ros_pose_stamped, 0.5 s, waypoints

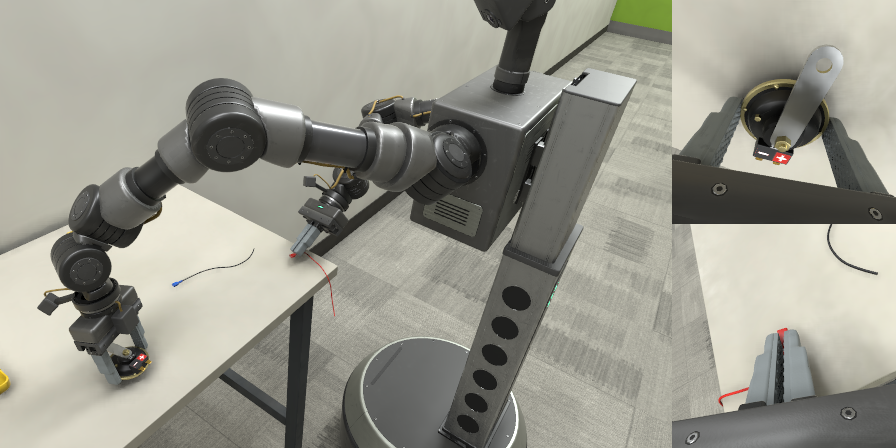R 334 294 30, 8 82 -56, 95 -24 -21, 3. L 366 722 24, -19 -7 -98, 35 -94 0, 69. Camera -214 1025 731, 44 -70 -56, -82 -57 8
right_pose: {position: {x: 0.3344, y: 0.2940, z: 0.0301}, orientation: {x: -0.725, y: -0.504, z: -0.304, w: 0.356}}
right_gripper: {position: 0.0032}
left_pose: {position: {x: 0.3663, y: 0.7222, z: 0.0236}, orientation: {x: 0.979, y: 0.176, z: -0.101, w: 0.019}}
left_gripper: {position: 0.0690}

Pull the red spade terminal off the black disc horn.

right_pose: {position: {x: 0.3339, y: 0.2932, z: 0.0301}, orientation: {x: -0.725, y: -0.504, z: -0.305, w: 0.357}}
right_gripper: {position: 0.0002}
left_pose: {position: {x: 0.3667, y: 0.7248, z: 0.0165}, orientation: {x: 0.982, y: 0.162, z: -0.100, w: 0.018}}
left_gripper: {position: 0.0520}
